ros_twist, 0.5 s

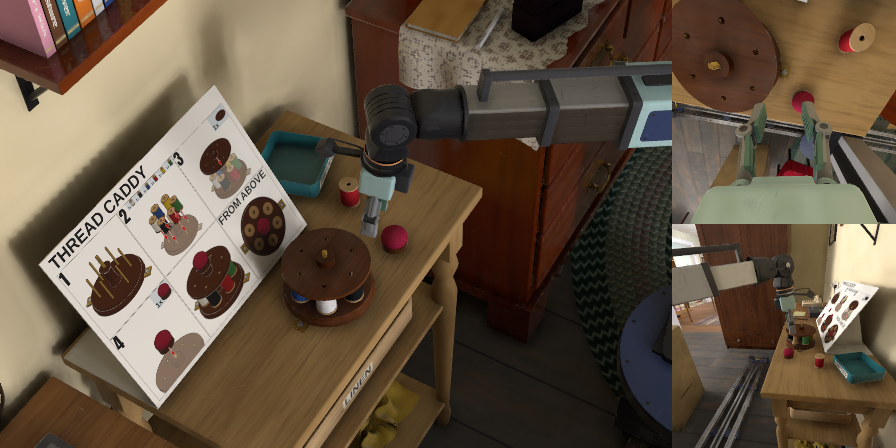R 472 -536 874, 3 -14 -99, -97 -24 0, 46. Camera 1448 109 2207, -53 -39 -75, -53 85 -7

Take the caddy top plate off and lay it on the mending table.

twist: {linear: {x: 0.141, y: -0.034, z: 0.047}, angular: {x: -0.59, y: -0.15, z: 0.01}}
gripper: {position: 0.046}
